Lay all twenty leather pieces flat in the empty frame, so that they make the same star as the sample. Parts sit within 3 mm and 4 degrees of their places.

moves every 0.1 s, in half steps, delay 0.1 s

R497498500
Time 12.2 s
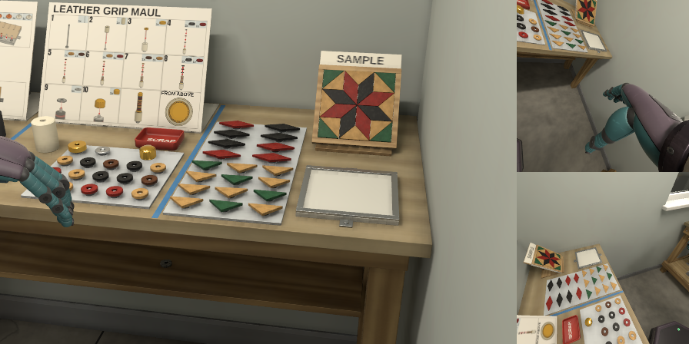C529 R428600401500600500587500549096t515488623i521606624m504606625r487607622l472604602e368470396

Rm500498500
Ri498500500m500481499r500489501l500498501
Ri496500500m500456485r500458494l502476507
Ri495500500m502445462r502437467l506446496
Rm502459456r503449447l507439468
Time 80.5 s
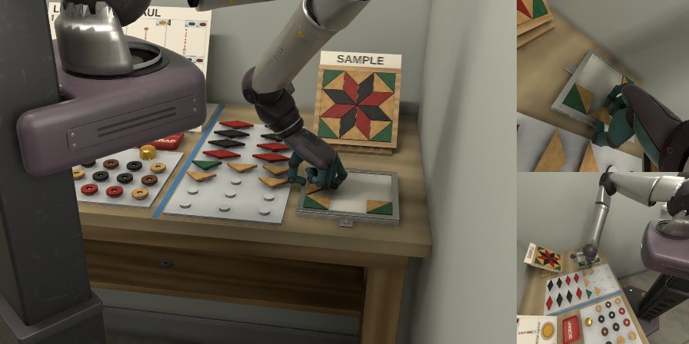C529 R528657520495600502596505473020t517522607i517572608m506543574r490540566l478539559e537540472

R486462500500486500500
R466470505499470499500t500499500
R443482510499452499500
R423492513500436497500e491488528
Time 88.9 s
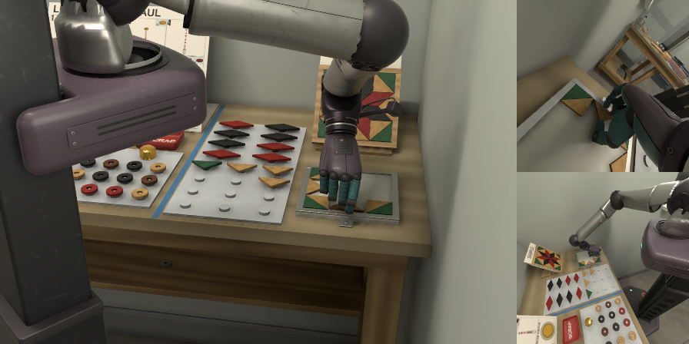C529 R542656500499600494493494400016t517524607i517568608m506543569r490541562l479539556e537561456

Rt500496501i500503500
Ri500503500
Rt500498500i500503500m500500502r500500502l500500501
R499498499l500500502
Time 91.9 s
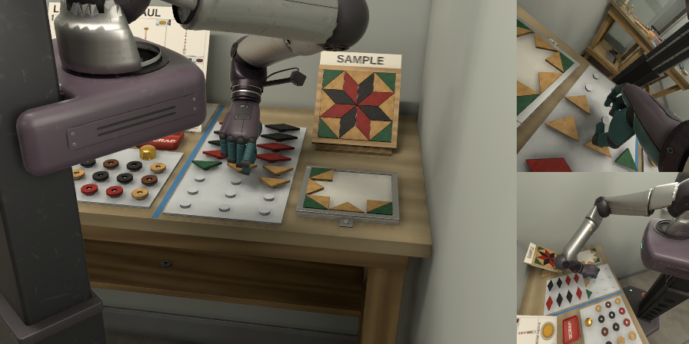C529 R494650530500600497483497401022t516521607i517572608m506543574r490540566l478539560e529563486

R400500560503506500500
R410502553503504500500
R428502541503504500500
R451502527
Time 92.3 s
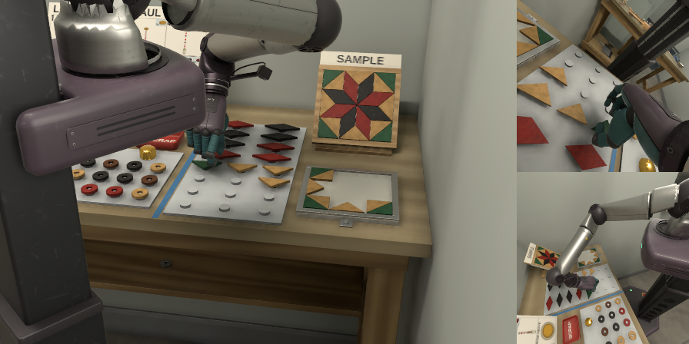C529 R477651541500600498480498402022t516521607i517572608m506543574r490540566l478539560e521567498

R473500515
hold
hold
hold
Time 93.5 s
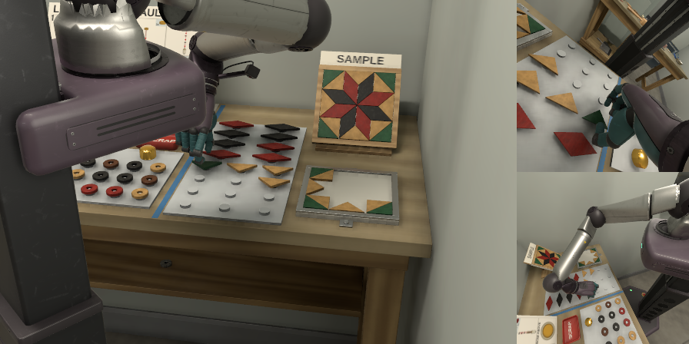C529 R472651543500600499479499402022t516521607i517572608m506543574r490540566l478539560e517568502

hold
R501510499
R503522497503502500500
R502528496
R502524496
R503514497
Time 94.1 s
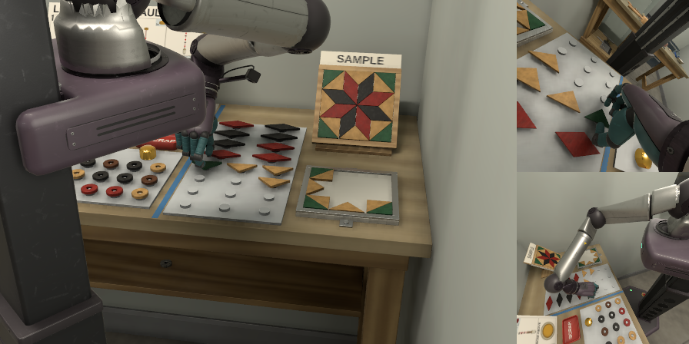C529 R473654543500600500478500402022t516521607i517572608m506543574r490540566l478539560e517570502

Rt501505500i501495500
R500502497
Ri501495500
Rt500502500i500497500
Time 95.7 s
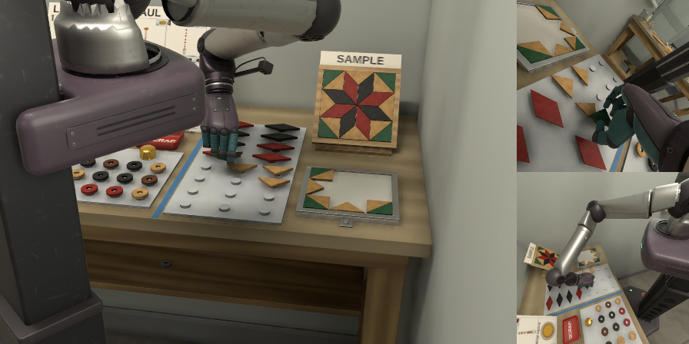C529 R488650541499600500515500401016t517524606i517568608m506543569r490541561l479539556e521562500

R611498482499420499500
R611498482499418499500
R612498481499418499500e532446458
R611498480499418499500e534450448
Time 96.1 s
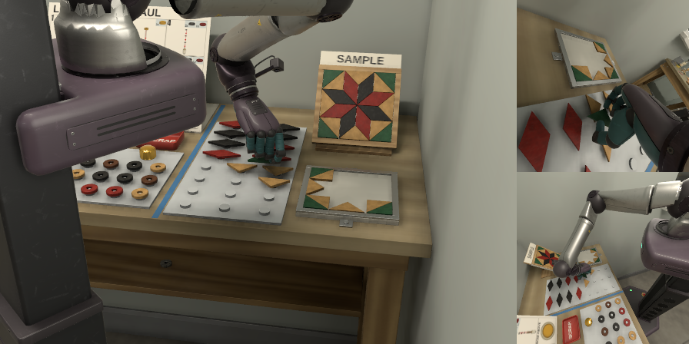C529 R507651539500600499559500419016t517524606i517568608m506543569r490541561l479539556e526553495

R611498480500420497500
R611498480500420497500
R611498482500420497500
R611498482501418499500
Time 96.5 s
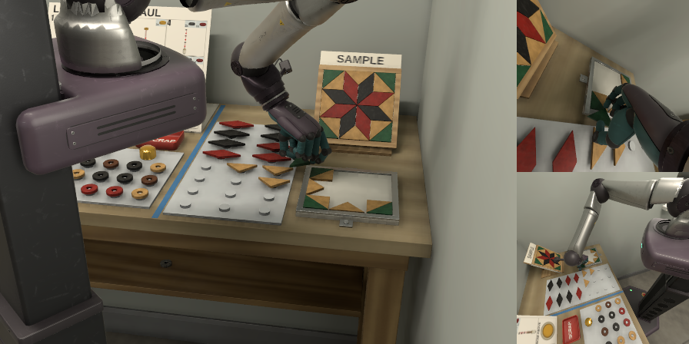C529 R526651536501600499589499455016t517524606i517568608m506543569r490541561l479539556e532544486

R609498481501418499500e524448421
R611496480501418499500e522452416
R609498481501420499500e517458417
R604502481501424499500e513470427
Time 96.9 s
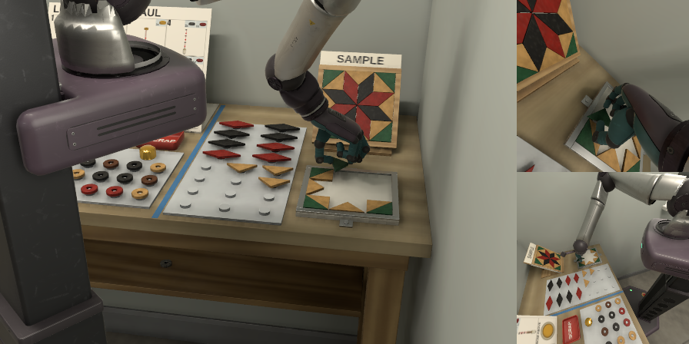C529 R545651533502600500600498502016t517524606i517568608m506543569r490541561l479539556e536535473

R592506484501432499500e510482438
R572510486501446499500e508496451
R551510490501462499500
R528508495
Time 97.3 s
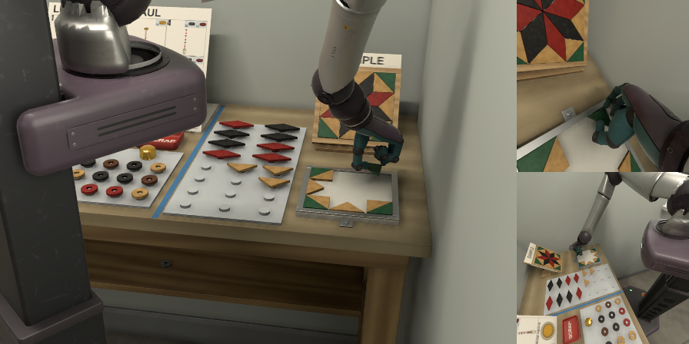C529 R561652530502600500591498542016t517524606i517568608m506543569r490541561l479539556e538530463

R511504497501492501500
hold
hold
hold
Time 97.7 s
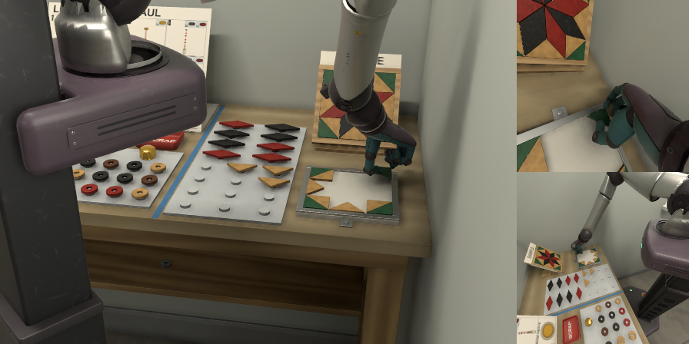C529 R565653530502600501587498550016t517524606i517568608m506543569r490541561l479539556e538531460

hold
hold
hold
R499498501
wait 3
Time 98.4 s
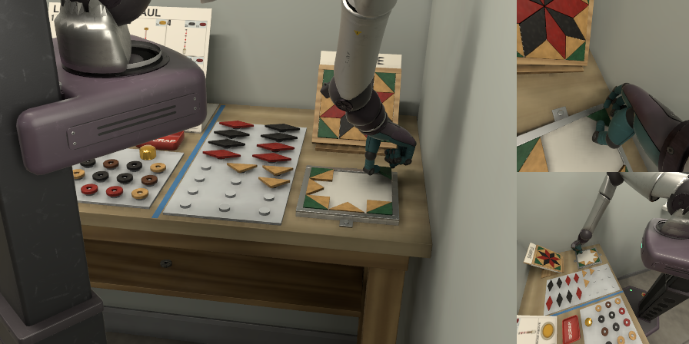C529 R565653530502600501587498550016t517524606i517568608m506543569r490541561l479539556e538531461

hold
R497506497502498496500
R496514496503498494500
R496518496503498494500
R499516496
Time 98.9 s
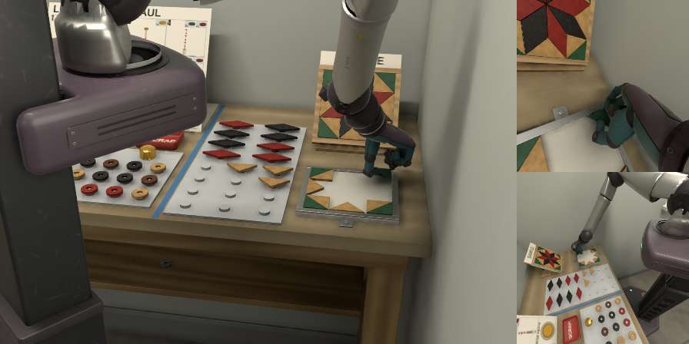C529 R565654530504600502586496550016t517524606i517568608m506543569r490541561l479539556e539532460

R500510497
R500506497t499500500
Rt499500500i500499500
Rt500499500i500501500
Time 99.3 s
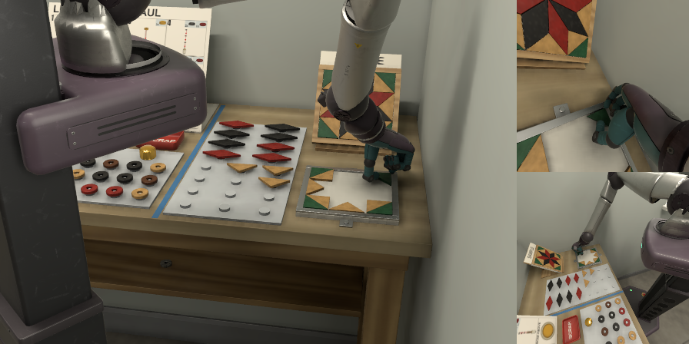C529 R565656530505600502586495551016t517524607i517568608m506543569r490541561l479539556e539535459

Rt500497500i499504500
hold
hold
Ri500501500
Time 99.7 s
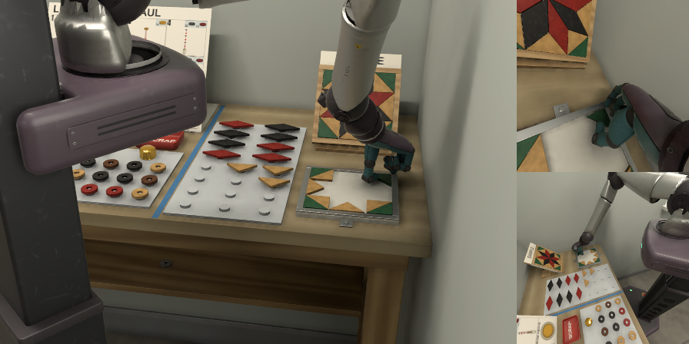C529 R565656530505600503586495551021t517521607i517571608m506543569r490541561l479539556e539535459

R501498501
R504500504t500501500
R506500506
R506500503i500501500m500500502r500500502l500500502
hold
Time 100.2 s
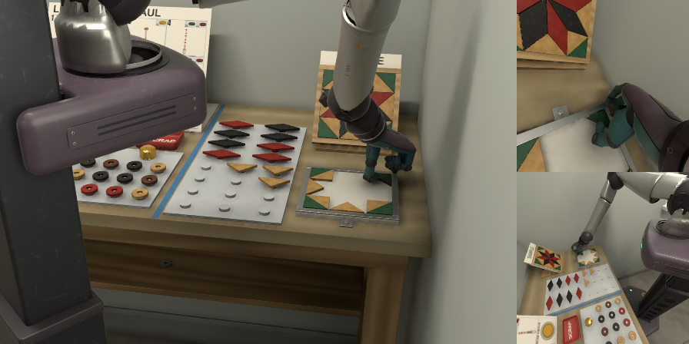C529 R566656531505600503586495551020t517522607i517571608m506543569r490541561l479539556e539535460

Ri500502500l500500501
hold
hold
R499482499
R493468498t500500499
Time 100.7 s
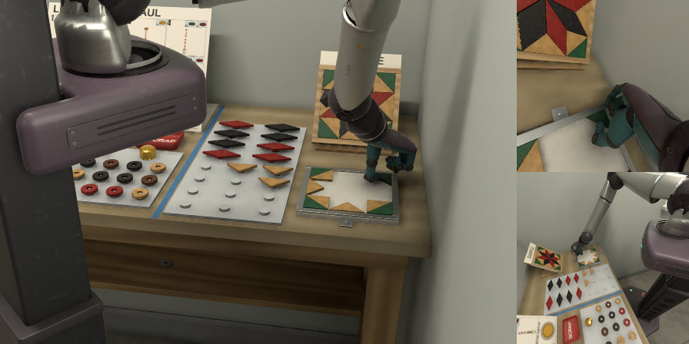C529 R566656531505600503586495551021t517522607i517573608m506543571r490541563l479539557e539535460

R473462495500490500500e499472482
R451468492500478500500t500499500m500500501r500499501l500500501e499474473
R421482487499464501500m500500502e501482460
R398490487499454501500i500499500m500500502r500500502l500500502
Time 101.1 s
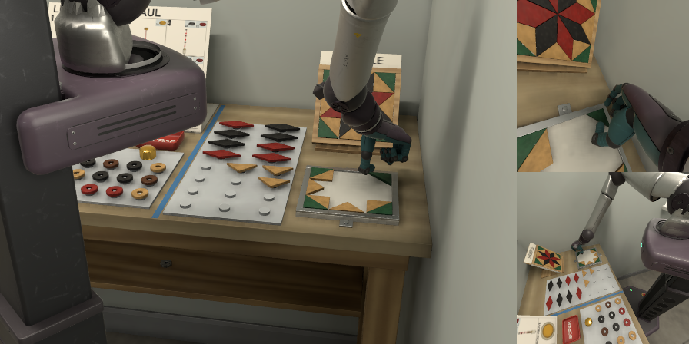C529 R561651530505600503582495557022t517521606i517573608m506543572r490540564l478539558e539531457

R384496486499446501500m500500502r500500502
R377498485499444501500
R377498485497442503500
R376500483497442503500e501502475
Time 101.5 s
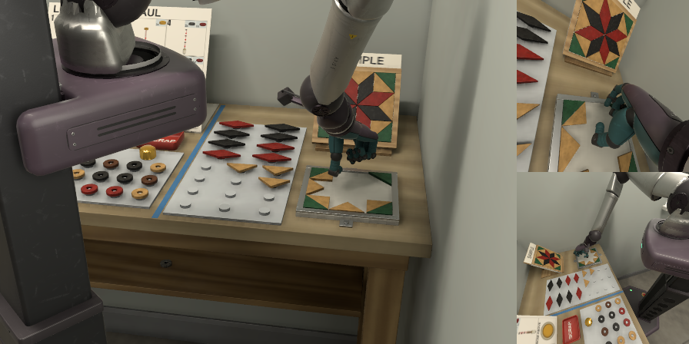C529 R542650528503600502561496579022t517521606i517572608m506543574r491540566l478539559e539529451

R377500485497442503500
R379500483497444503500
R386500485497446503500
R396500487499452501500
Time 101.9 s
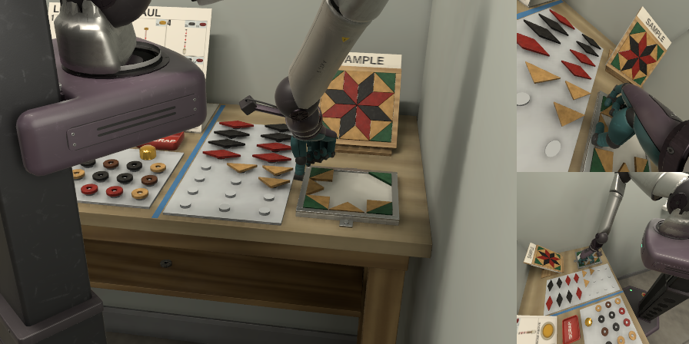C529 R521650525502600501531498595022t517521606i517572608m506543574r491540566l478539560e539530449

R417502488499462501500
R442502492499474501500
R468502495
hold
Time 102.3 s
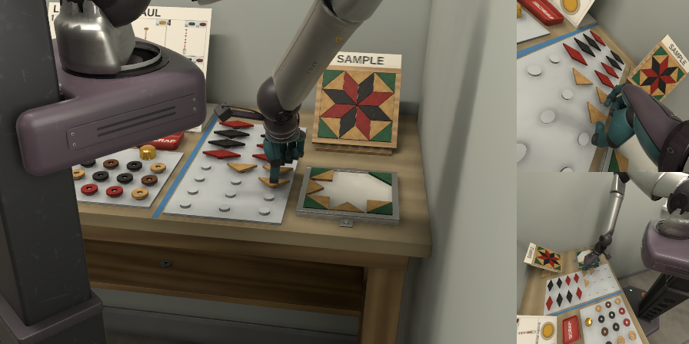C529 R508651523501600500511500599022t517521606i517572608m506543574r491540566l478539560e539530450

R493500498501498501500
hold
hold
R499498499500500500500
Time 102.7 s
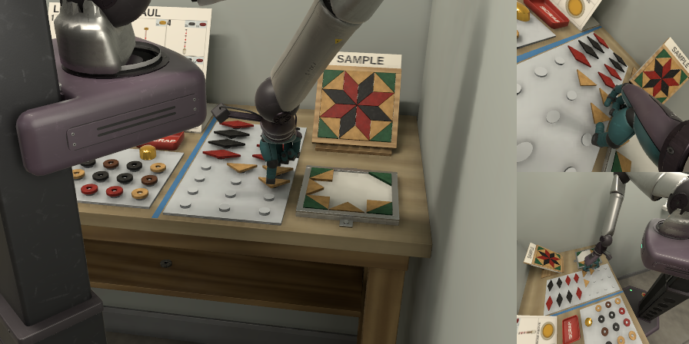C529 R507651523500600501509499600022t517521606i517572608m506543574r491540566l478539560e539530450

R499506499
R501516499
R501526499
R501526499
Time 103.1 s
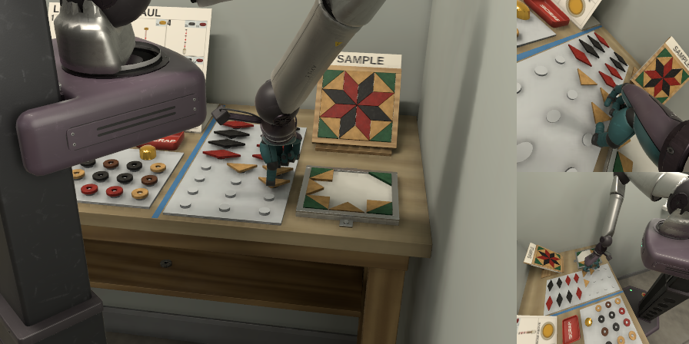C529 R507653523500600501509499600022t517521606i517572608m506543574r491540566l478539560e539531450

R500520497497500500500
R499512499
hold
hold
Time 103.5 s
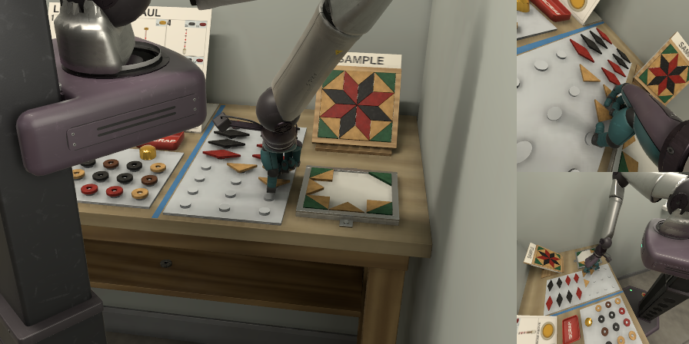C529 R507656523500600499509501600022t517521606i517572608m506543574r491540566l478539560e539534451

hold
Rt500505500i500495500
hold
Ri500495500
Rt500501500i500499500
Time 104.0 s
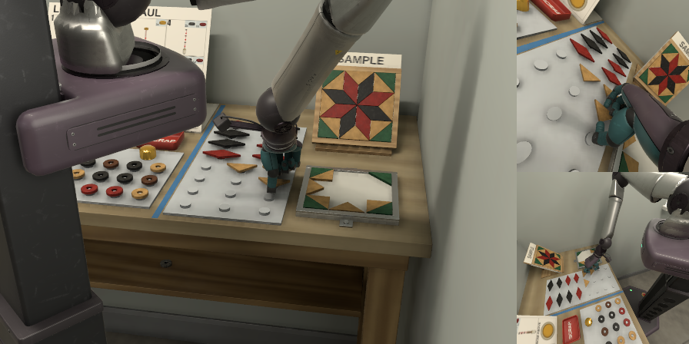C529 R507656523500600499509501600017t517524607i517569608m506543574r491540566l478539560e539535452

Rt500500499i501498499m500500499r500500499l501500499
Rm500500497r500500498l501500498
R499498499t500501499i500497499r500500497l500500497
R499488499m500500497
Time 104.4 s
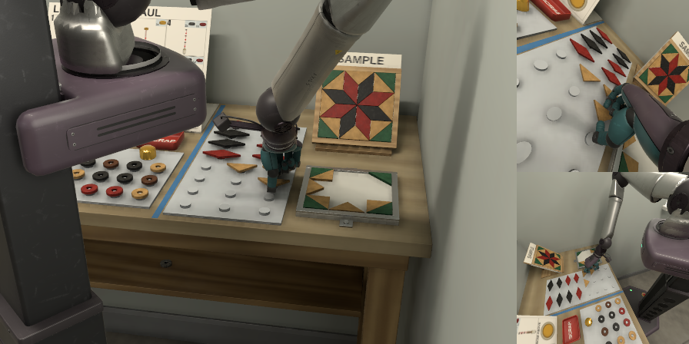C529 R507656523500600499509501600016t517524606i518567608m506543573r491540565l479539559e539534452

R501476499501502499500r499501498e499484487
R518468499503508500500e496476484
R538468499503516500500m500500499e496472479
R566478500503528500500e496478482
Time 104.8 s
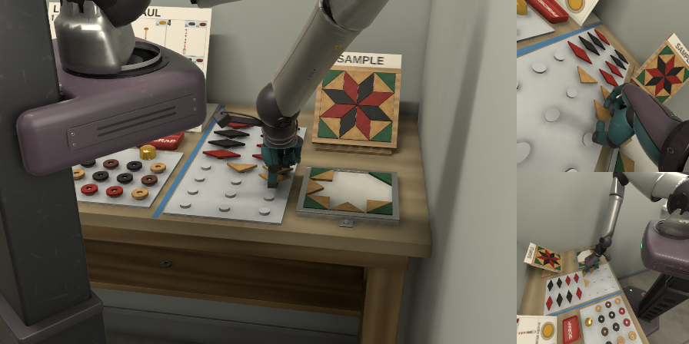C529 R508653523500600500510500599016t517524606i517568608m506543570r490541562l478539557e539532450

R588488502503538500500e498490480
R599494502503542500500e499496479
R605498502501544499500e499502487
R605498502503544497500e500500492
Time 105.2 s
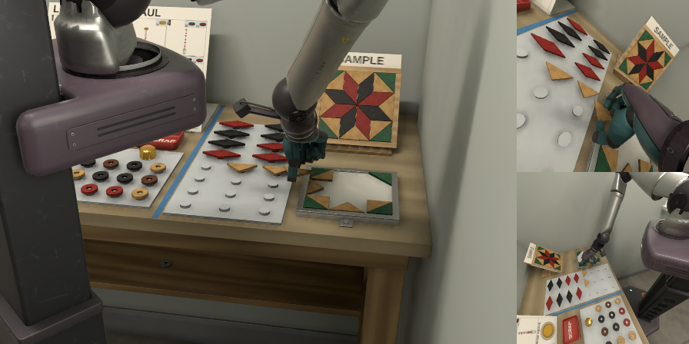C529 R521650524500600501529499596016t517524606i517568608m506543569r490541562l478539556e539529447

R603498504503544497500e500500503
R606498504503544497500e500498511
R603500504503544497500e501500513
R598502503503542497500e501504518
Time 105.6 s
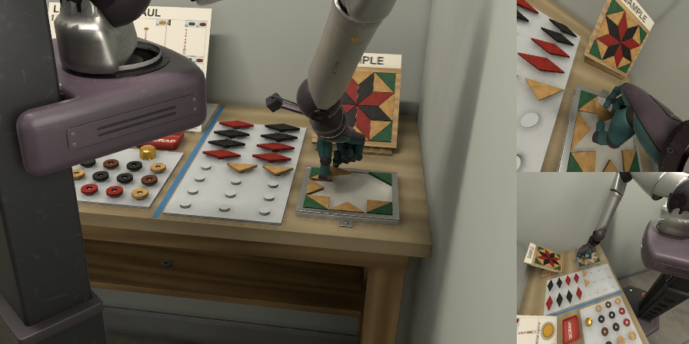C529 R540650524502600503553497585016t517524606i517568608m506543569r490541562l478539556e539529446

R586506503503538497500e502508517
R568508501501530499500e501510521
R548510501501522499500e501510516
Re501510510
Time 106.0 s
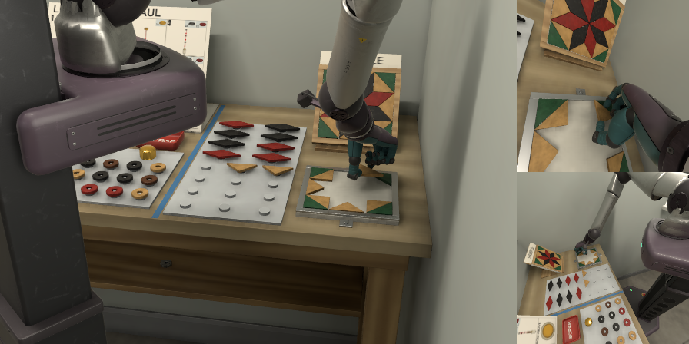C529 R555651525503600503571495571016t517524606i517568608m506543569r490541562l478539556e539530449

R510502499
R501500499
hold
hold
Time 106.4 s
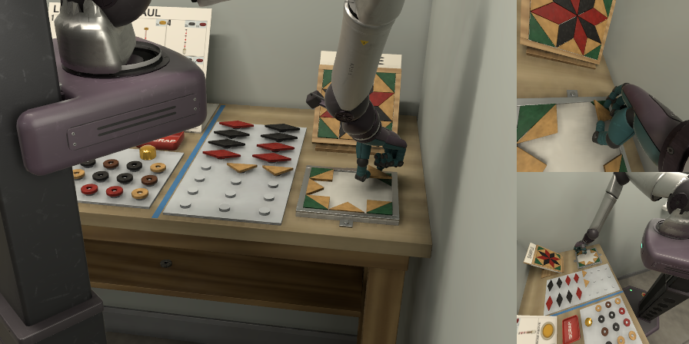C529 R558653525503600504574495567016t517524606i517568608m506543569r490541562l478539556e539531450

hold
R499506499502502496500
R499514499503502494500
R497518500503502494500
R497516500
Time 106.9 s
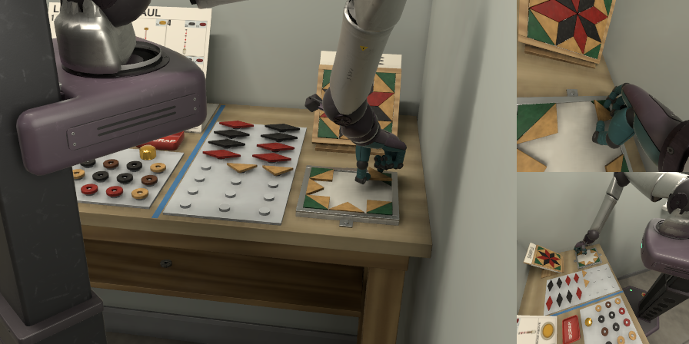C529 R559654525506600504574493566016t517524606i517568608m506543569r490541562l478539556e539533450

R497510500
R497506500501500499500
Ri500499500
Rt500499500i500501500
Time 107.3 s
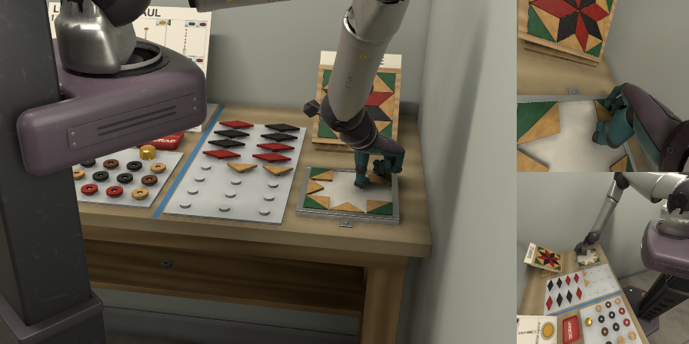C529 R558656526507600505575491566016t517524606i517568608m506543569r490541562l478539556e539536449

R499498499t500496501i500503500
hold
Rt500499500i500504500m500500502r500500501l500500501
hold
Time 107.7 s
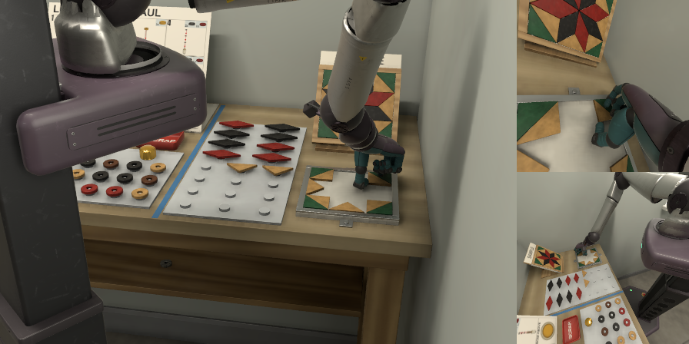C529 R559656526507600505575491566021t517521607i517571608m506543570r490541562l478539557e539537449

R500498500m500500503r500500502l500500502
R504500502m500500503r500500502
hold
R503500503r500500501l501500501
R501498501r500499501
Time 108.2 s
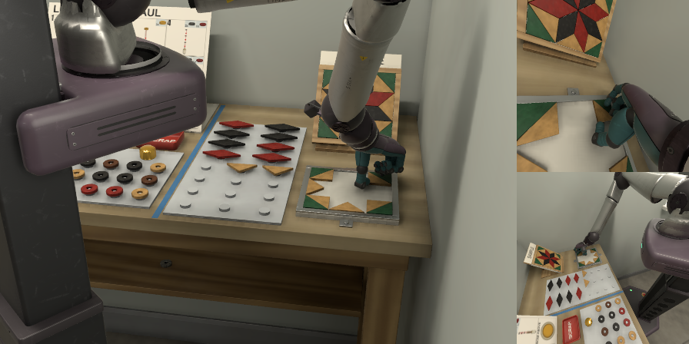C529 R559656526507600505575491566021t517522606i517572608m506543573r490541565l478539558e539537449

Ri499500500
hold
hold
R499484499
R493472498500498500500t499500500
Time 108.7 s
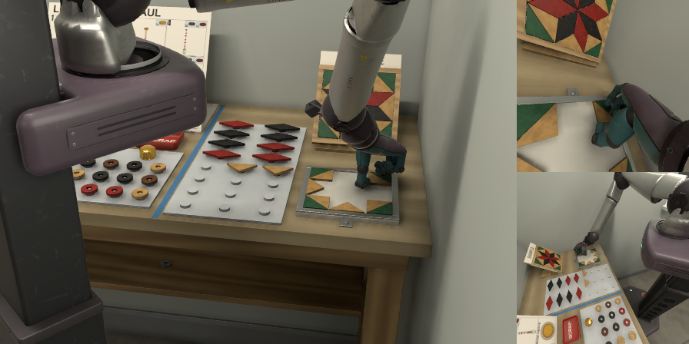C529 R559656526507600505575491566021t517522607i517572608m506543574r490540566l479539559e539537449

R474466502500490500500e497470494
R447472509499478501500e497474494
R420480515497464503500e497480500
R396490522496452504500e498486504
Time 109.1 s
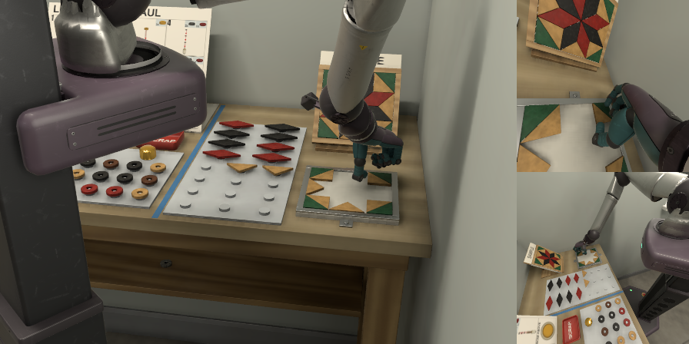C529 R556652527507600506571491570021t516522607i517572608m506543574r490540566l479539559e539532449

R382496524496446504500m500500501
R375498526494444503500
R374500524494442503500
R374500524494442503500
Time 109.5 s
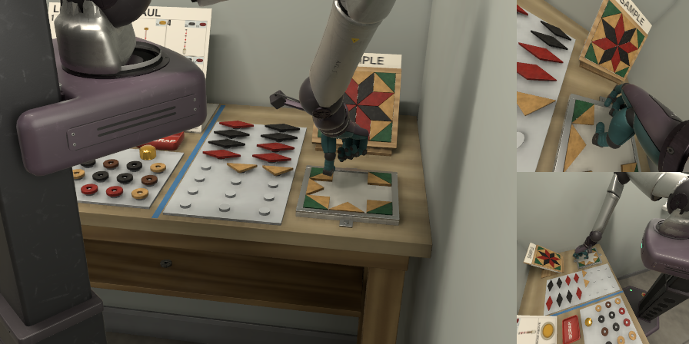C529 R538650531503600504548495588021t516521607i517572608m506543574r490540566l479539559e539530451

R384500523494446503500
R393500522494452503500
R416500517496462501500
R440502510499474501500
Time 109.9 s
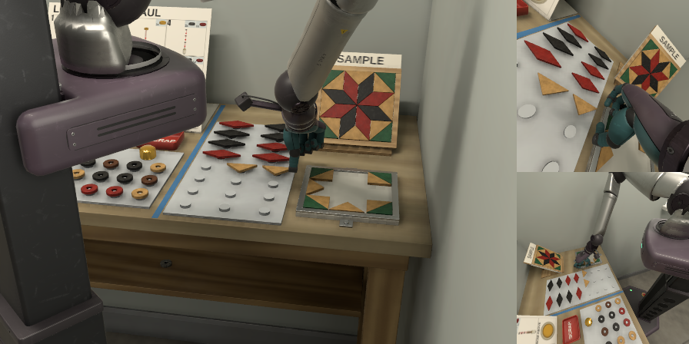C529 R517651535501600501518499598021t516521607i517572608m506543575r490540566l479539559e538528459

R466502505499484501500
hold
hold
R499498499
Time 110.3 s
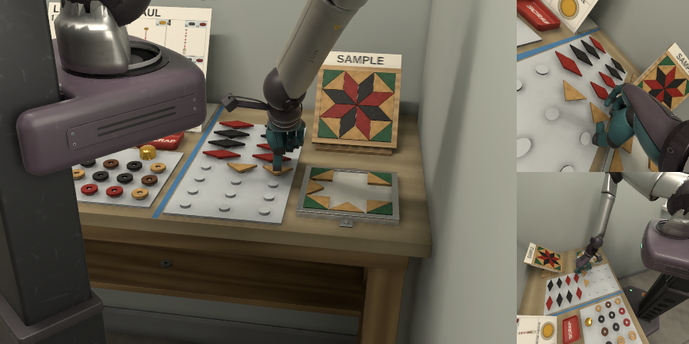C529 R510651536501600500505500600021t516521607i517572608m506543575r490540566l479539559e537528463

hold
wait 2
R499512499
R499522499
R499528499
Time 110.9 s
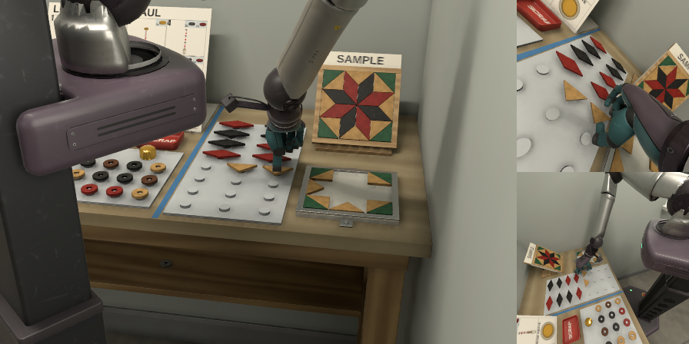C529 R510652536500600500505500600021t516521607i517572608m506543575r490540566l479539559e537528464

R499524499e506532492
R499516499e504526490
R499508499e503516492
Re500508500
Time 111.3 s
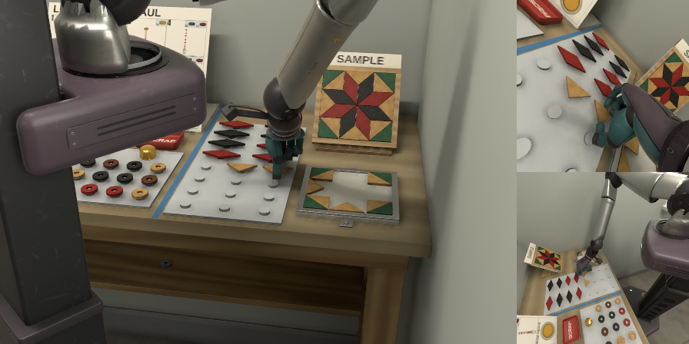C529 R510656536500600500505500600021t516521607i517572608m506543575r490540566l479539559e538534463

hold
Rt501505500i501495500
hold
Ri501495500
Rt500499500i500499500
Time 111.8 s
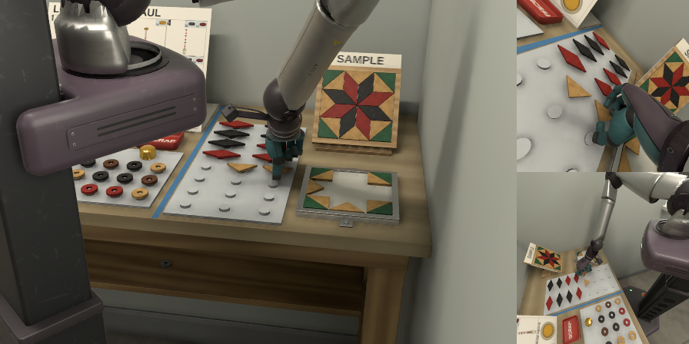C529 R510656536500600500505500600016t517525607i517569608m506543575r490540566l479539559e538534463

Rt500499499i500498499m500500498r500500499l500500499
Rt500500499m500500497r500501498l500500498
R499498499t500501499i500497499m500500497r500500497
R499488499m500500497r500501497l501500498
R503476497
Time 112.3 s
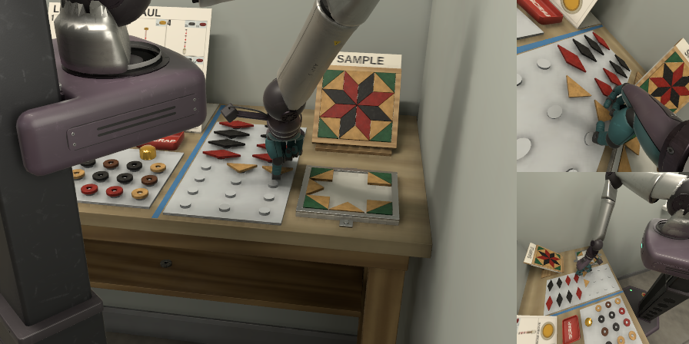C529 R510656536500600500505500600016t517524606i517567608m506543572r490540563l478539557e538534463

R521468496501500501500
R545468492m500500499
R578476489
R601486487503500500500
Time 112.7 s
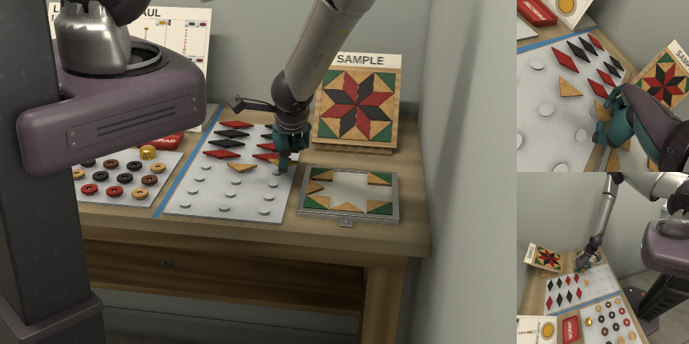C529 R514651536500600500505500600016t517524606i517567608m506543570r490541562l479539556e538530461

R615494484
R619498483
R614504483503502500500
R604508484
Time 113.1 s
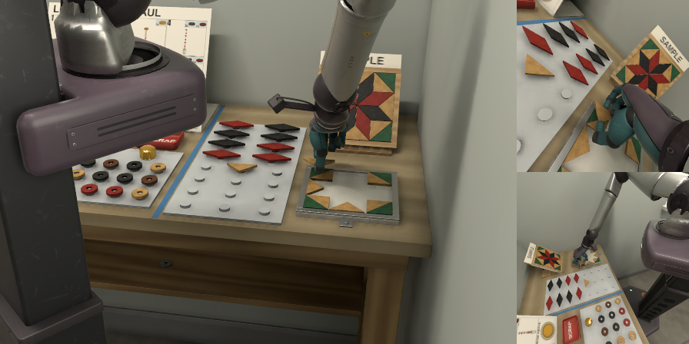C529 R534650534500600502505498600016t517524606i517567608m506543569r490541562l479539556e539529452

R579512487
R557510493501500499500
R530508496
hold
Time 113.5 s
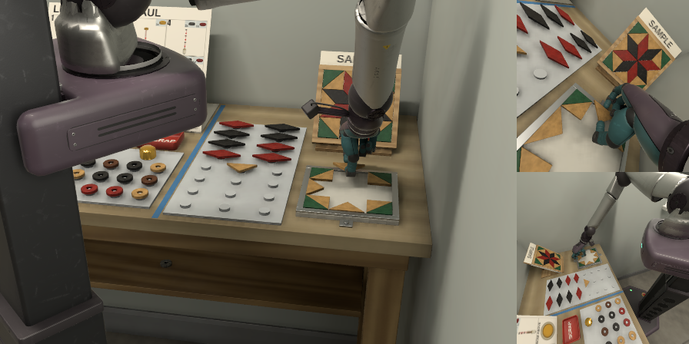C529 R547652532500600503506497600016t517524606i517567608m506543569r490541562l479539556e539533447

hold
hold
R499506499503500500500
R499514499504502499500
R499518499504502499500
